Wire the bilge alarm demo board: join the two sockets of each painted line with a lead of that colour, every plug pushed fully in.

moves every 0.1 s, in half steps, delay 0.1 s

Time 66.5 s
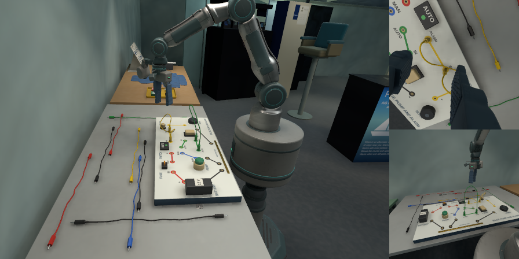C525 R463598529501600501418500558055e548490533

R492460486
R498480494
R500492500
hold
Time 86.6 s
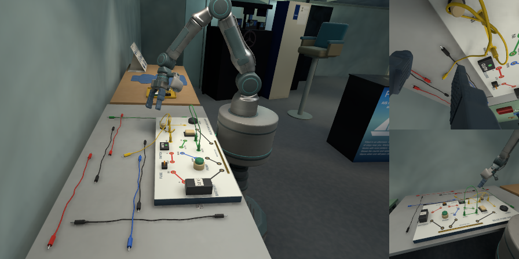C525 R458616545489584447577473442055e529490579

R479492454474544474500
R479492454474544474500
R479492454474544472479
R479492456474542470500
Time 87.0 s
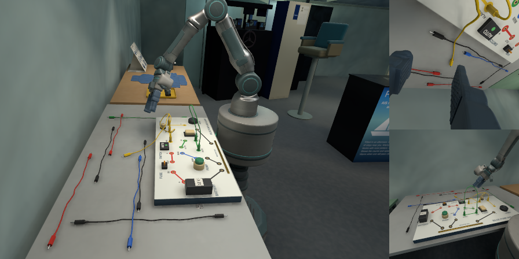C525 R453614534486576437546448428055e525492577

R479492456474540470500
R479492456472540468500
R479492456472540468500
R479494456472538466500
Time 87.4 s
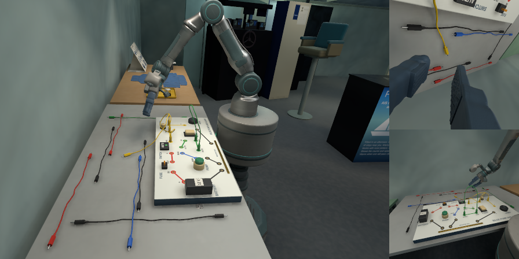C525 R448613524482567428509428431034e520496575

R479496456472538466500
R477500456472536466500
R479500456472534464500
R479506456472534464500
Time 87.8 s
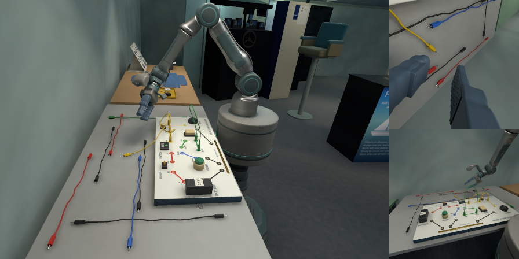C525 R442613515477557421471419450034e515500572

R479510458472534464500
R479516458472534462500
R478520460472532460500
R480526462472530460500
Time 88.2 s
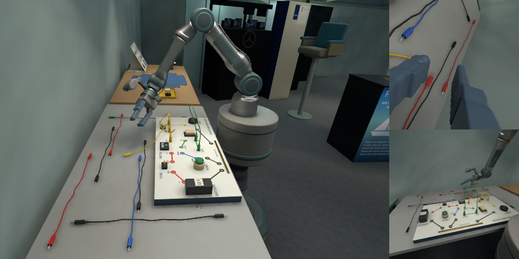C525 R437616505471548417438425478034e509506567

R482532464472530460500
R484538468474530460500
R484544470474530460500
R486552474475532458500
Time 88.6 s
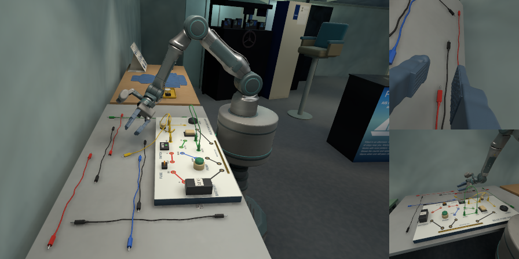C525 R432624497466541416416446507034e502514562

R488558478475530458500
R490558484476528462500
R492558488482524468500
R496554492490514478500
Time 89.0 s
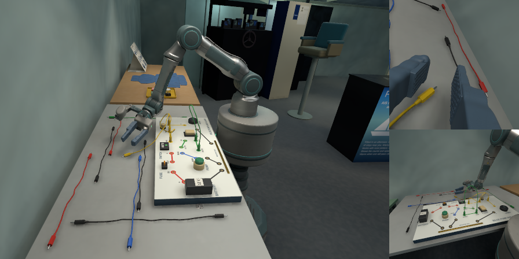C525 R429636492459537417409478535034e495525556

R500544494496506490500
R502524500
hold
R502496502
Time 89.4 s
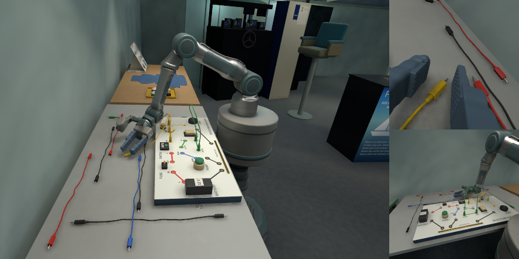C525 R428646490458538418410490542034e491533553

hold
R502498500500500500494
R502502500
R504508502502502500500
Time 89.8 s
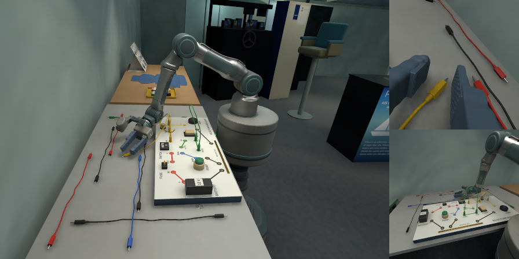C525 R428646490458538418410489542034e491533553

R504510502
R504510500500502500500
R502508500
R502504500
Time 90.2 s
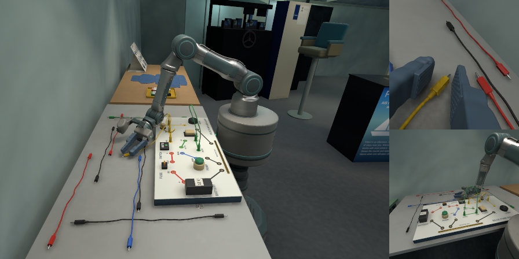C525 R429649490456538419410489543028e491535553

R502502502
R502502502
R502502502
R502500502500500500489
